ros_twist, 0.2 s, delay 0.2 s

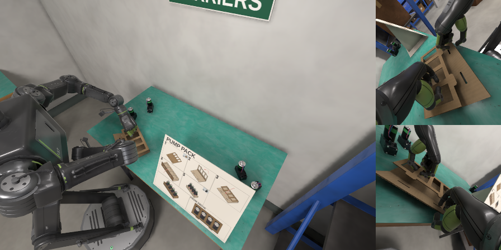R 262 67 818, 27 -1 -96, 96 -3 27, 10, tips 17 29 107, 18 64 108, 7 43 74, -10 41 66, -21 39 60. L 352 179 826, -1 0 -100, -9 100 0, 3, tips 15 -34 106, 18 -59 108, 6 -45 63, -10 -43 57, -22 -41 52. Base. Camera 374 -597 1675, 29 58 -76, 87 -49 -5

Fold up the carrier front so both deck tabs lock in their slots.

right_twist: {linear: {x: 0.014, y: 0.002, z: -0.011}, angular: {x: 0.00, y: -0.04, z: -0.03}}
right_gripper: {position: 0.004}
right_thumb: {thumb_x: 0.000, thumb_y: 0.013, thumb_z: 0.000}
right_index: {index_x: 0.001, index_y: 0.002, index_z: 0.000}
right_middle: {middle_x: 0.000, middle_y: 0.000, middle_z: 0.000}
right_ring: {ring_x: 0.000, ring_y: 0.000, ring_z: 0.000}
right_little: {little_x: 0.000, little_y: 0.000, little_z: 0.000}
left_twist: {linear: {x: 0.000, y: 0.000, z: 0.000}, angular: {x: 0.00, y: 0.00, z: 0.00}}
left_gripper: {position: 0.000}
left_thumb: {thumb_x: 0.000, thumb_y: 0.000, thumb_z: 0.000}
left_index: {index_x: 0.000, index_y: 0.000, index_z: 0.000}
left_middle: {middle_x: 0.000, middle_y: 0.000, middle_z: 0.000}
left_ring: {ring_x: 0.000, ring_y: 0.000, ring_z: 0.000}
left_little: {little_x: 0.000, little_y: 0.000, little_z: 0.000}
cmd_vel: {linear: {x: 0.000, y: 0.000}, angular: {z: 0.00}}
